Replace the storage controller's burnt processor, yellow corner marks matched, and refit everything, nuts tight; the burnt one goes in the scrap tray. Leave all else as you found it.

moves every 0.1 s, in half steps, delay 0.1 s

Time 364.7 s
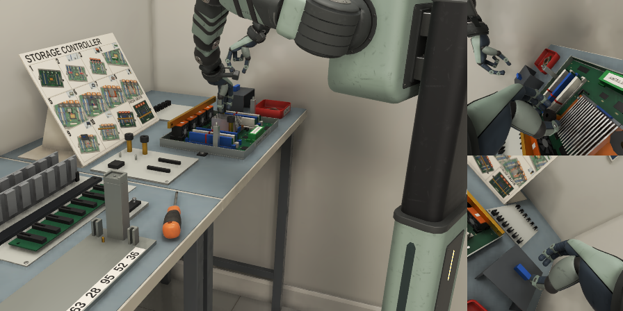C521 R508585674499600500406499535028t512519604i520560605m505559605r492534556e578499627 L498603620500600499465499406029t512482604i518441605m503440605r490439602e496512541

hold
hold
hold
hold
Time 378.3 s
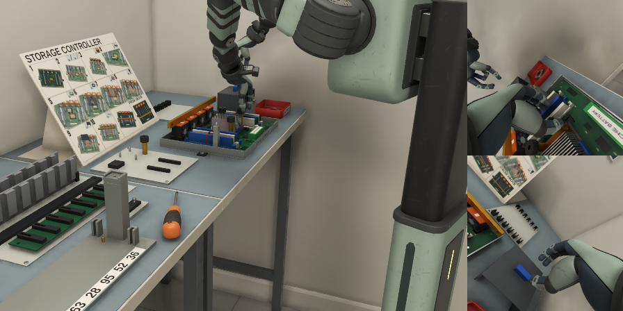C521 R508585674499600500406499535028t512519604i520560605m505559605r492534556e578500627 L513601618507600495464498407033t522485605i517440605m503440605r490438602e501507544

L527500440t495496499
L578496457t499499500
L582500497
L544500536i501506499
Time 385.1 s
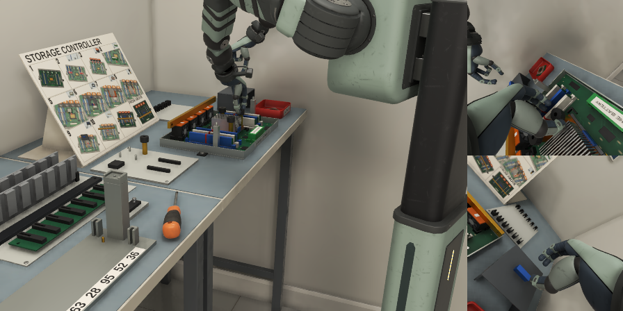C521 R508585674499600500406499535028t512519604i520560605m505559605r492534556e578500627 L508602617506600497465499406033t516485605i518440605m503439605r490439602e500508543

L529496473
L540498502i500502500
L539500521i501505500
L522502517502502507500i501507499
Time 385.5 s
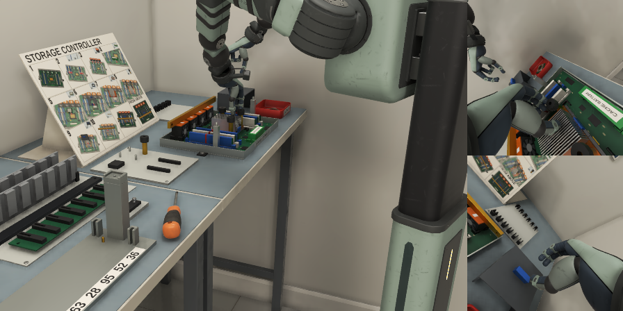C521 R507585674499600500406499535028t512519604i520560605m505559605r492534556e578499627 L509602613506600497466500406032t512482605i517435606m503440605r490439602e498504540

L505502504504500512500i500502500
L499502497503500510500
Li500499500
hold
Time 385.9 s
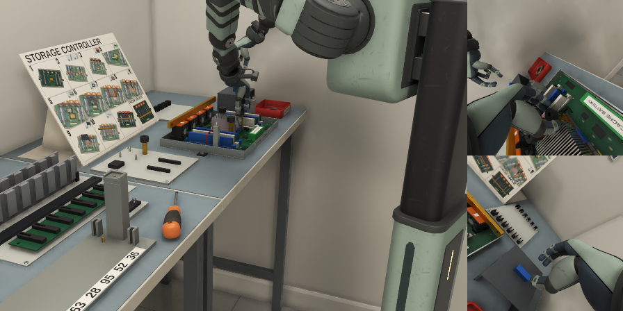C521 R508585674499600500406499535028t512519604i520560605m505559605r492534556e578499627 L512602615500600499465499406030t512482605i517440606m503440605r490439602e501504543

hold
hold
hold
L501484496
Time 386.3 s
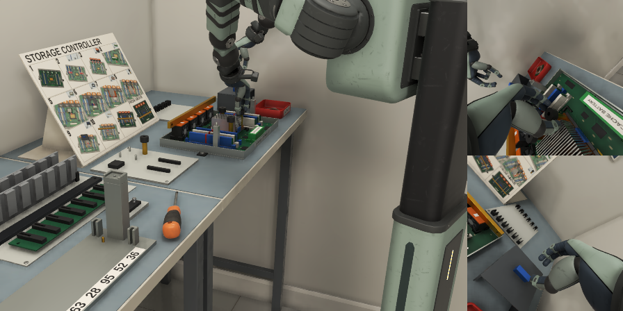C521 R508585674499600500406499535028t512519604i520560605m505559605r492534556e578499627 L512603615500600499465499406030t512482605i517440605m503440605r490439602e501504543

L498468495
L487448489502496501500
L475436476500490500500
L452450457500480500500
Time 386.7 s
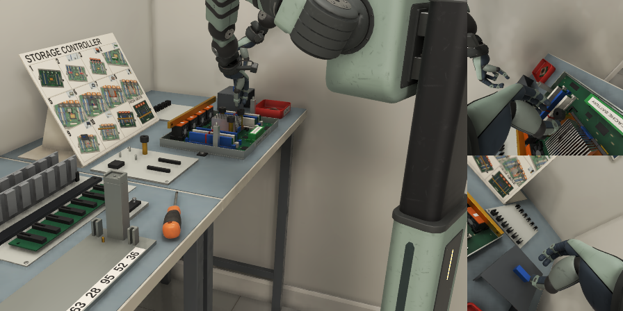C521 R508585674499600500406499535028t512519604i520560605m505559605r492534556e578499627 L510594614500600499467499406030t512482605i517440605m503440605r490439602e501499541

L433476441500472500500
L424492435500470500500
L420498434500470500500
L424500435500470500500
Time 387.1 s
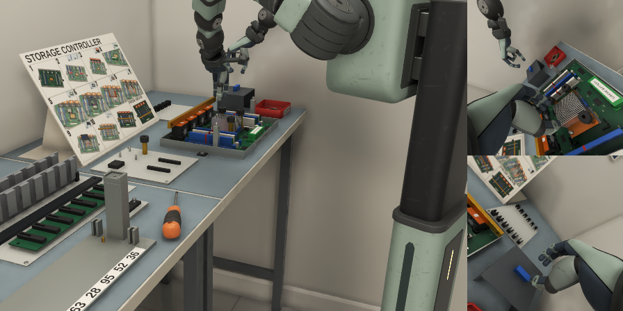C521 R507585674499600500406499535028t512519604i520560605m505559605r492534556e578499627 L495589601500600499487499401030t512482605i517440605m503440605r490439602e496491530

L425500433500468500500
L425500433500468500500e471500446
L424500435500470500500e473502447
L423500433500470500500e478502451
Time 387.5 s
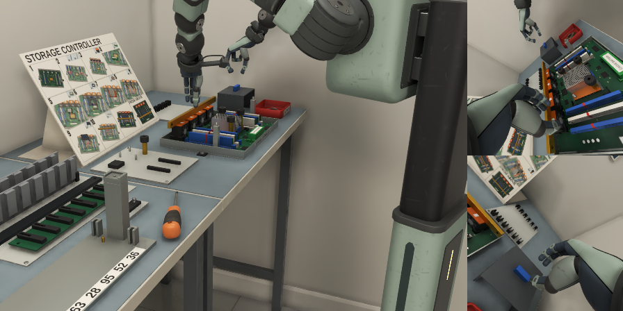C521 R508585674499600500406499535028t512519604i520560605m505559605r492534556e578499627 L478590587501600499511499401030t512482605i517440605m503440605r490439602e490489518

L424500435499468502500e481502454
L424500435499468502500e484504458
L425502433500470500500e485508460
L429516437500472500500e482518468
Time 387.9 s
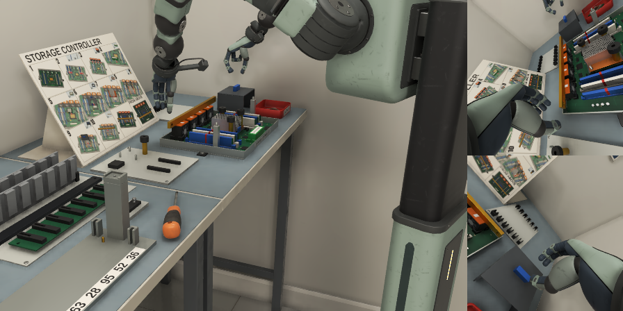C521 R507585674499600500406499535028t512519604i520560605m505559605r492534556e578499627 L461590573500600499534499406030t512482605i517440605m503440605r490439602e486489507

L437532446500474500500e479530482
L460556464498482499500e477546500
L483572483
L498560495499498502500
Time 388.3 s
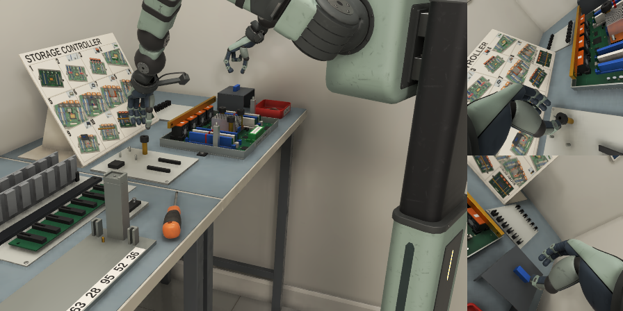C521 R507585674499600500406499535028t512519604i520560605m505559605r492534556e578500627 L450600563501600499549498413030t512482605i517440605m503440605r490439602e482495502

L503538499
L504516501
L503504499
L503498499
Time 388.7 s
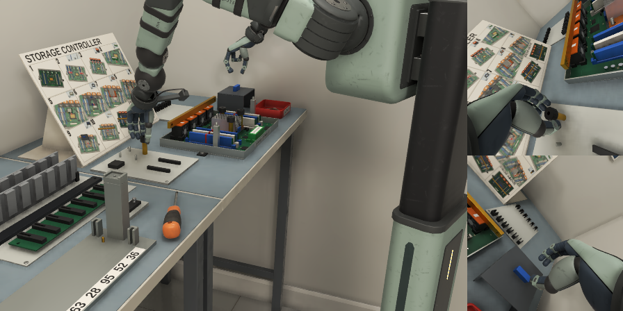C521 R507585674499600500406499535028t512519604i520560605m505559605r492534556e578499627 L450607563500600499549499413030t512482605i517440605m503440605r490439602e479501504

hold
hold
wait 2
L504498501
hold
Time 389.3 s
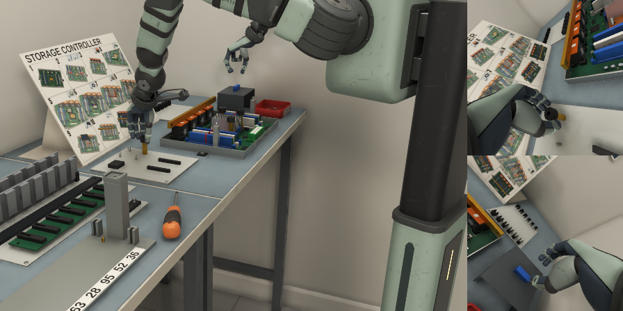C521 R507585674499600500406499535028t512519604i520560605m505559605r492534556e578500627 L450607563500600499549499413030t512482605i517440605m503440605r490439602e479502504

L503498499
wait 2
Lt500495500i500503500m500504500r500504500
L501498498t500494500i500505500m500505500r500505500
Lt500494500m500505500r500505500
Lt500494500i500505500m500505500r500505500
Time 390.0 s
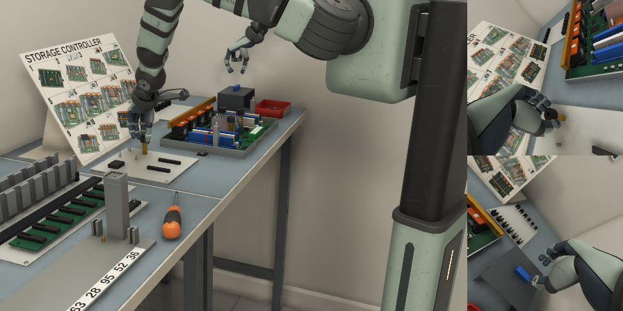C521 R507585674499600500406499535028t512519604i520560605m505559605r492534556e578500627 L450607563500600499549499413024t512479605i517442605m503442605r490441602e479501504

Lt500494500i500505500m500505500r500505500
Lt500496500i500505500m500505500r500505500
Lt501496499i500501500m500501500r500506500
Lt501489496i500504498m500502498
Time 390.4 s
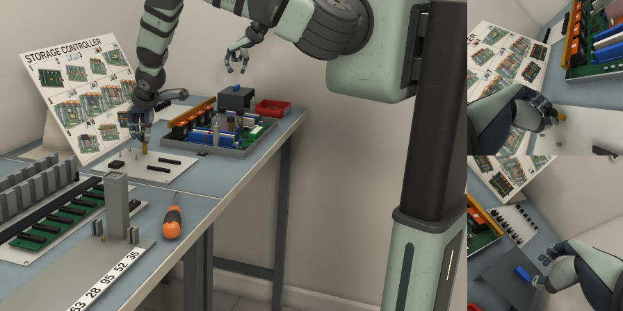C521 R507585674499600500406499535028t512519604i520560605m505559605r492534556e578500627 L450607563500600499549499413016t512476605i517446606m503447606r490447602e479501504

Lt502482494i500507497m500503498
Lt502481493i500509496m500505497
L501490498t501483494i499510497m501506498
L501476498502500501500t501484495i499510497
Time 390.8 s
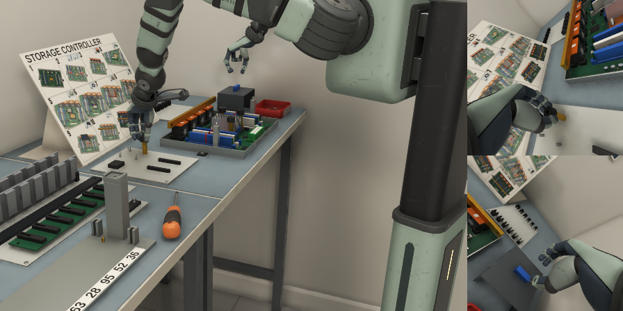C521 R507585674499600500406499535028t512519604i520560605m505559605r492534556e578500627 L450607563500600499549499413014t513473604i518446605m503446605r490451602e479502504

L500454500t501485495
L501430498m500507497
L512416507
L530414524
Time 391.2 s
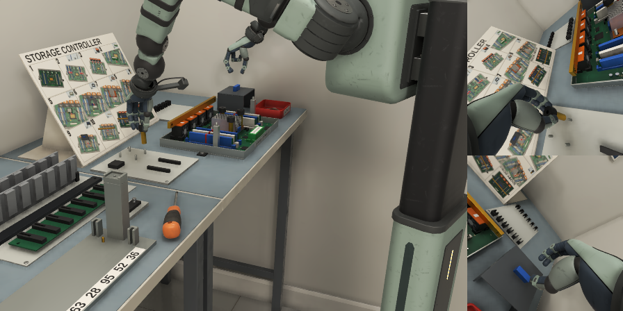C521 R507585674499600500406499535028t512519604i520560605m505559605r492534556e578499627 L449598563500600500549499413014t513472604i518446605m503446605r490452602e481495501

L550436542
L567466559
L577488569
L580496572
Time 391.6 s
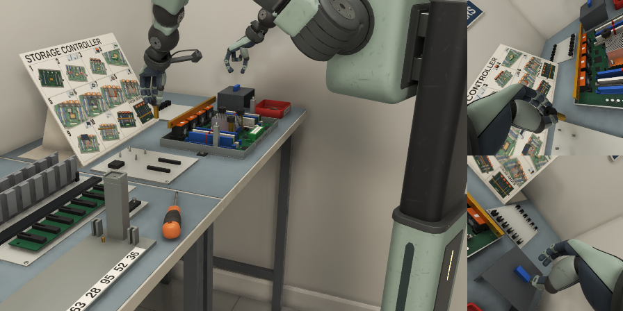C521 R508585674499600500406499535028t512519604i520560605m505559605r492534556e578500627 L459584572500600500549500413014t513472604i518446605m503446605r490452602e488484505

L580498571e527500566
L581498569
L580502566
L579504568
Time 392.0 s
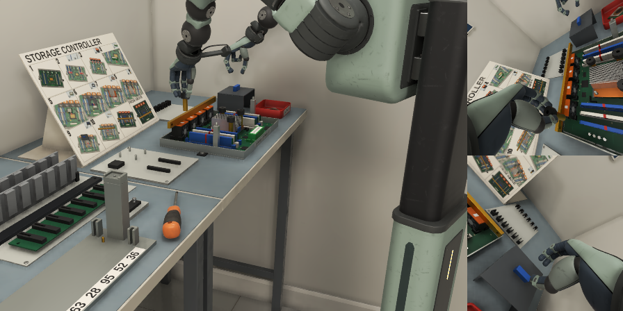C521 R507585674499600500406499535028t512519604i520560605m505559605r492534556e578500627 L476584588500600499549499413014t513472604i518446605m503446605r490452602e495483519

L566524557
L546554536
L523564519t500485495
L509552505
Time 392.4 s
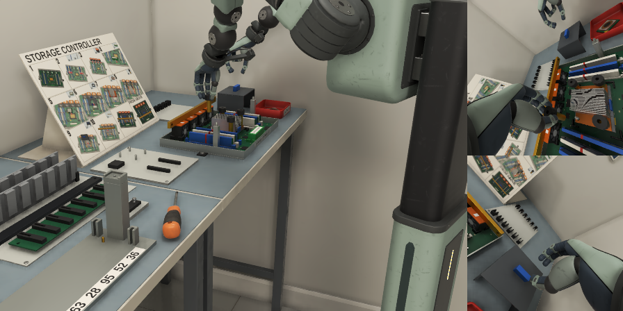C521 R508585674499600500406499535028t512519604i520560605m505559605r492534556e578500627 L490590600500600499549500413014t513472604i518446605m503446605r490452602e502488533

L501530496
hold
L501500496
hold
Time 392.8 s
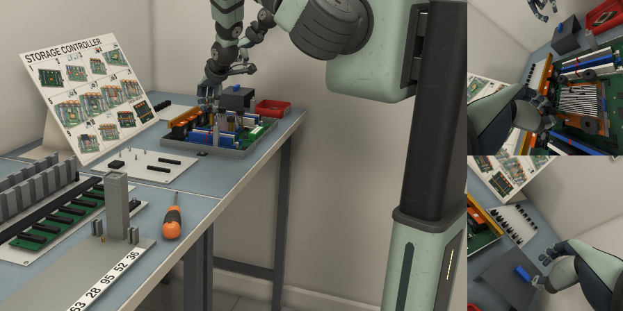C521 R507585674499600500406499535028t512519604i520560605m505559605r492534556e578499627 L491598601500600500549500413014t512472604i518446605m503446605r490452602e501493537

hold
hold
hold
L498498495
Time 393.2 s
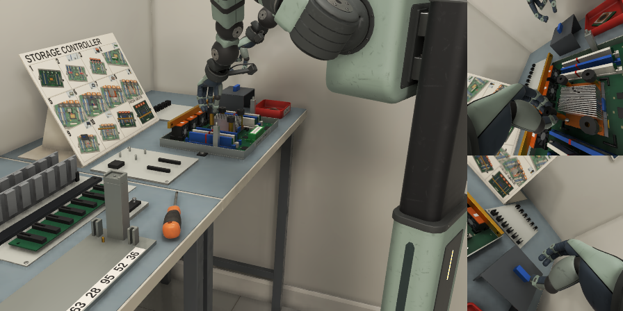C521 R508585674499600500406499535028t512519604i520560605m505559605r492534556e578500627 L491598602500600500549500413014t512472604i518446605m503446605r490452602e501494537

L498498493
hold
hold
hold
L503504497507498505500
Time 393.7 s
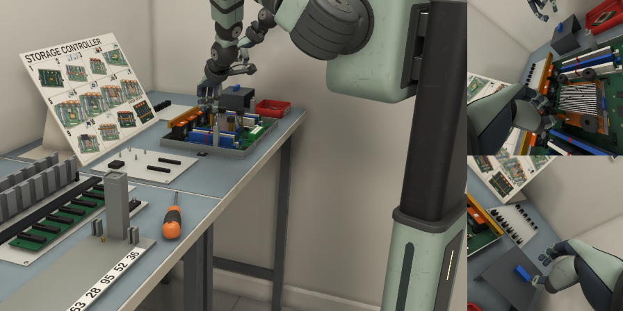C521 R508585674499600500406499535028t512519604i520560605m505559605r492534556e578499627 L491598601500600500549500413014t512472604i518446605m503446605r490452602e501493537

L505506493511498506500
L505506493507500503500
L502506494504500501500
L501506496
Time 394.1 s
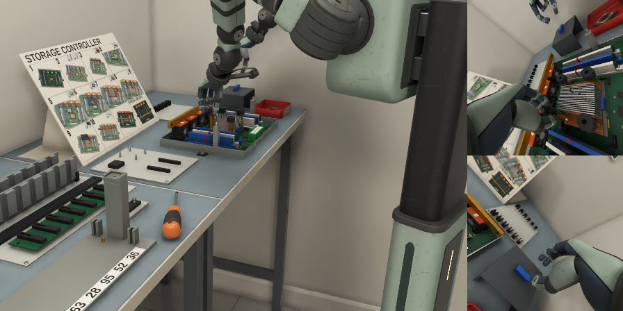C521 R508585674499600500406499535028t512519604i520560605m505559605r492534556e578499627 L491599601497600504549505413014t512472604i518446605m503446605r490452602e501494537

L501508498
L501508498
L501506498500502500500
L499502497502518501500
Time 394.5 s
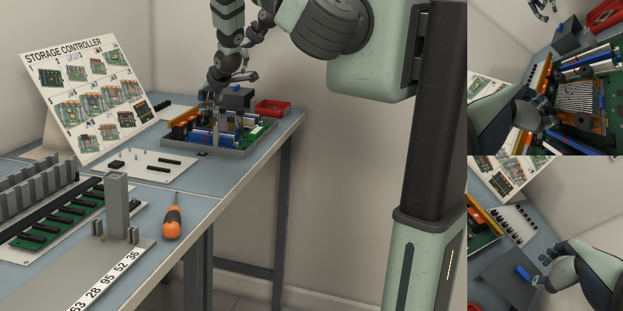C521 R508585674499600500406499535028t512519604i520560605m505559605r492534556e578500627 L491601601497600505549506413014t512473604i518446605m503447605r490452602e500496538

L499502497500540500500
L498502495500564500500
L498500495500584500500
L497500497500592500500
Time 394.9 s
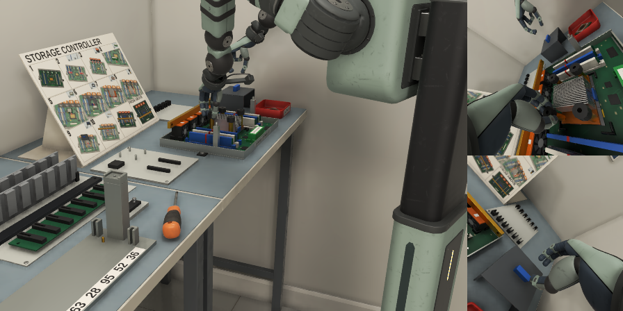C521 R508585674499600500406499535028t512519604i520560605m505559605r492534556e578500627 L491602600498600505523506403014t512473604i518447605m503447605r490452602e496497534

L497500497502588501500
L498500495502556501500
hold
hold
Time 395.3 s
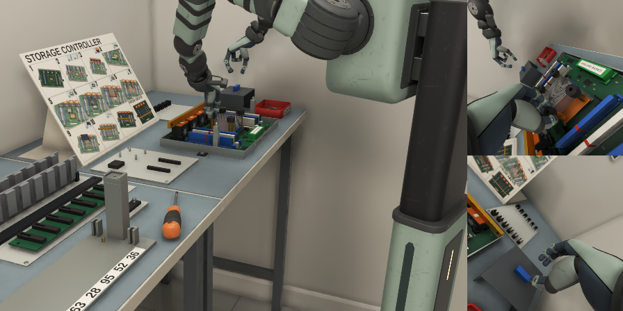C521 R507585674499600500406499535028t512519604i520560605m505559605r492534556e578500627 L491602600501600506467506406014t513473604i518446605m503447605r490452602e492502532

hold
Lt499488497i500508498m501505499
Lt500496499i500503499m500502499
Lt500501500i500499500m500500499
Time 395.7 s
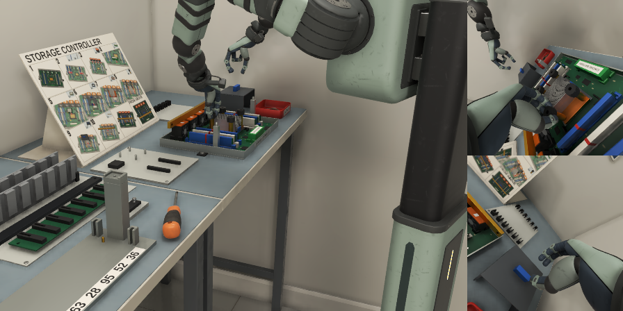C521 R508585674499600500406499535028t512519604i520560605m505559605r492534556e578499627 L491602600501600506466506406014t513473604i518446605m503447605r490452602e492502532

Lm500499500r500499500
Lt500501500m500499500r500498500
Lt500501500i500499500m500499500
Lt500503500i500498500m500497500r500496500
Lt500508500i499493500m500493500r500491500
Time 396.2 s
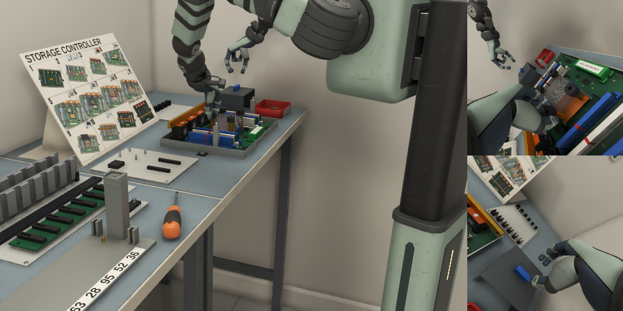C521 R508585674499600500406499535028t512519604i520560605m505559605r492534556e578500627 L491602600501600505466506406018t513475605i518444605m502444605r490450602e492502532

L501498498i499493500r500490500
Lm501497500r500492500
Li500499500
Li501502500
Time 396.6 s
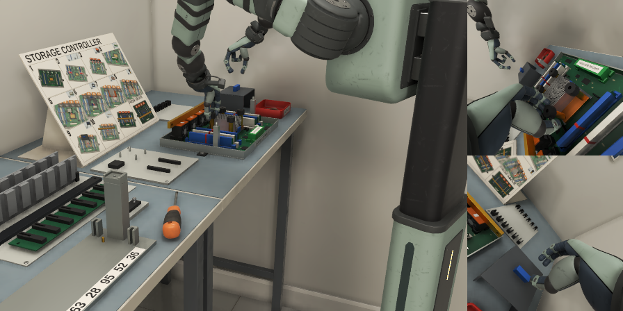C521 R507585674499600500406499535028t512519604i520560605m505559605r492534556e578499627 L490602600501600505466506406032t513482605i517437605m503438605r490440602e492502532

hold
Li500502500
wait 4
L503498499
hold
hold
hold
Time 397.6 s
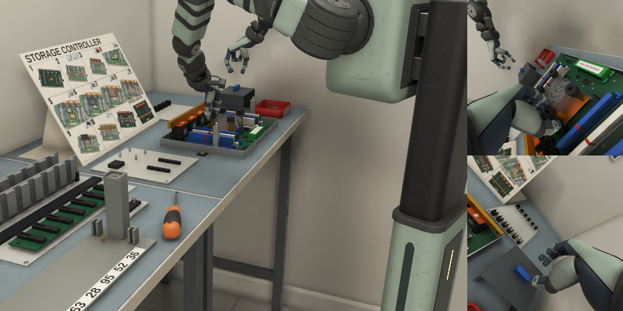C521 R508585674499600500406499535028t512519604i520560605m505559605r492534556e578499627 L491602600501600505466506406031t513482605i517439605m503439605r490439602e492502532

L489496507489502494500
L477494511483502489500
L472496494488500493500
L483498472
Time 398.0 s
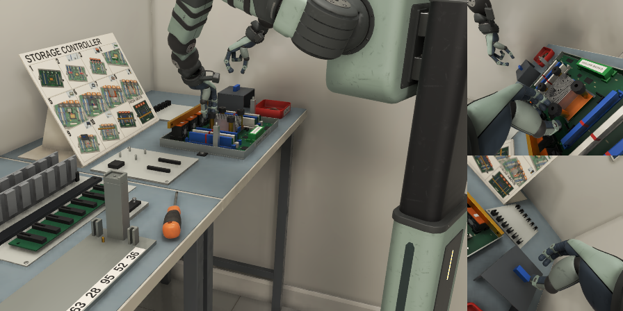C521 R508585674499600500406499535028t512519604i520560605m505559605r492534556e578499627 L488601601506600498465500406031t513482605i517439605m503439605r490439602e492504533

L530498460500500500500e496480483
L578498463
L578500497i501508499
L537500537498502499500i501504499m501507499
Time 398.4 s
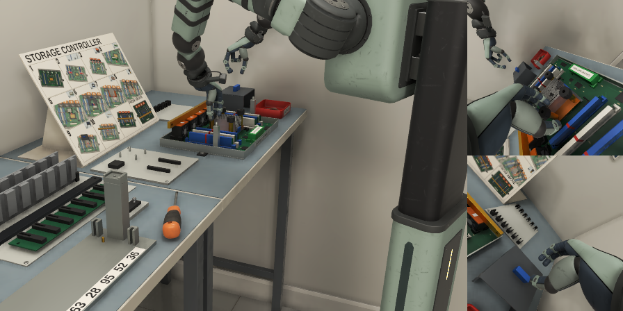C521 R507585674499600500406499535028t512519604i520560605m505559605r492534556e578499627 L495601596506600497466500406033t513482605i517438606m503436606r489436603e492500531

L477500555
L433502541m500501500
L433502492
L452498450t492496499
